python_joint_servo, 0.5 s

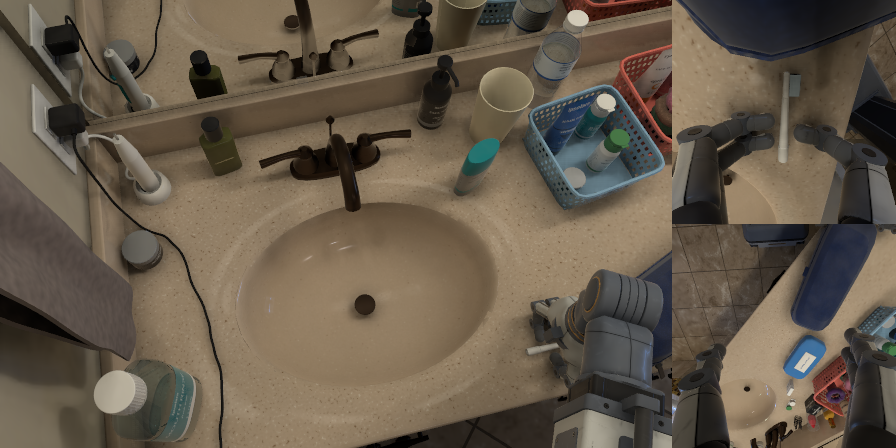R joints -18 107 268 0 -107 -72, 676 38 253, 0 0 -100, 0 100 0, 126, tips 0 -75 146, 12 74 147, -12 74 147. L joints 14 83 8 1 -85 29, 455 264 -1, -3 -3 -100, -73 -68 4, 18, tips 0 18 129, 12 -17 129, -12 -17 129. Torso joints 679. Camera 168 460 859, 31 20 -93, 53 -85 -1
right.servo_j([-0.321, 1.865, 0.268, 0.000, -1.867, -1.251])
right.gripper.move(0.126)
right.move_thumb(0.000, -0.075, 0.146)
right.move_index(0.012, 0.074, 0.147)
right.move_middle(-0.012, 0.074, 0.147)
left.servo_j([0.240, 1.441, 0.008, 0.022, -1.477, 0.510])
left.gripper.move(0.018)
left.move_thumb(0.000, 0.018, 0.129)
left.move_index(0.012, -0.017, 0.129)
left.move_middle(-0.012, -0.017, 0.129)
torso.move(0.679)

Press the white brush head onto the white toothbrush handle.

left.servo_j([0.241, 1.441, 0.007, 0.022, -1.479, 0.509])
left.gripper.move(0.017)
left.move_thumb(0.000, 0.016, 0.129)
left.move_index(0.012, -0.015, 0.131)
left.move_middle(-0.012, -0.015, 0.131)
